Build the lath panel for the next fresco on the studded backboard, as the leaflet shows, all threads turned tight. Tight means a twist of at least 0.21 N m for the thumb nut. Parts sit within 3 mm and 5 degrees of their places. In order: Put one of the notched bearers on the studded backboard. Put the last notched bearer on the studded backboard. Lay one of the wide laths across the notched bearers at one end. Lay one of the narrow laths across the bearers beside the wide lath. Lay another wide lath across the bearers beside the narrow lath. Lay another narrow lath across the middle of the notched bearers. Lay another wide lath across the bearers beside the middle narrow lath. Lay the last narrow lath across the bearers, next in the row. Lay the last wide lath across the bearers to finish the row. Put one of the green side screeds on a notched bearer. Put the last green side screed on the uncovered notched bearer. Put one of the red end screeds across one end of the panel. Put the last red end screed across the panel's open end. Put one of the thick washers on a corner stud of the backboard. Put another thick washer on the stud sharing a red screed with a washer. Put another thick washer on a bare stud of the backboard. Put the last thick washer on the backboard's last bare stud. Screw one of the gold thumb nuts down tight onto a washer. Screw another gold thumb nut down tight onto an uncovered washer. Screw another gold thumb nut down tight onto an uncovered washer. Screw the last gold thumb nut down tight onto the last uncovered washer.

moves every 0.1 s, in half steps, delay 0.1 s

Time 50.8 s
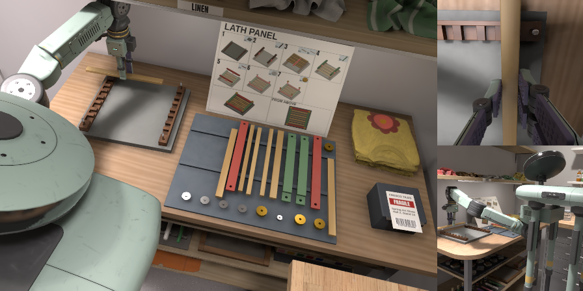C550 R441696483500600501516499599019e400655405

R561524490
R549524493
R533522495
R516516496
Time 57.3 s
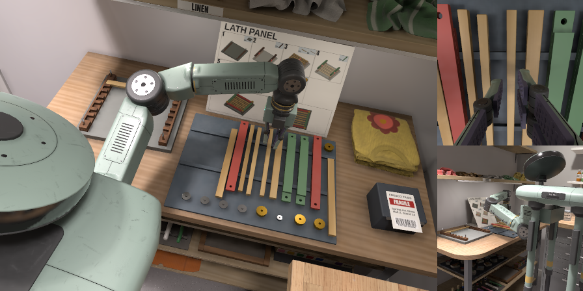C550 R558702421500600501598500480018e470657418

R491542456e489520511
R495536476
R497526488
hold
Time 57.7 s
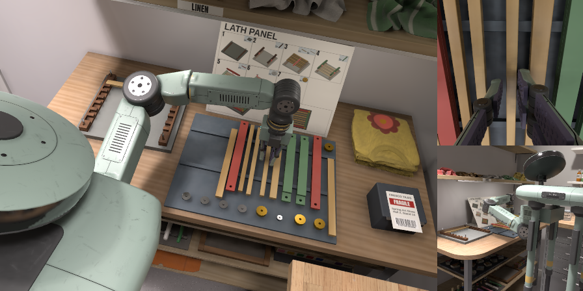C550 R557710412500600500598500480018e467660420

R500504500
hold
hold
R502500499500500500482
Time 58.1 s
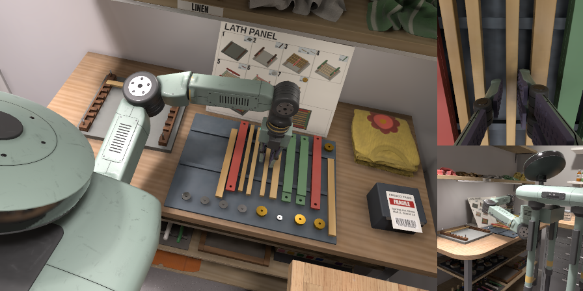C550 R557711412500600500598500480018e467661420

R504500498
hold
hold
hold
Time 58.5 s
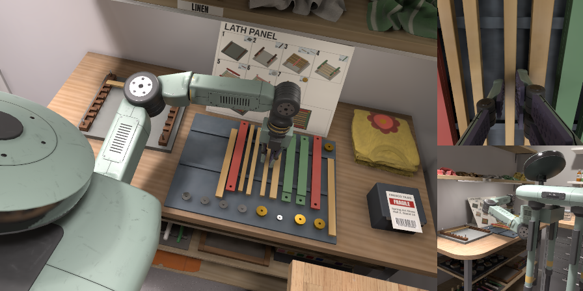C550 R557711412500600500598500480013e468661420

hold
hold
R500484500
R500466500
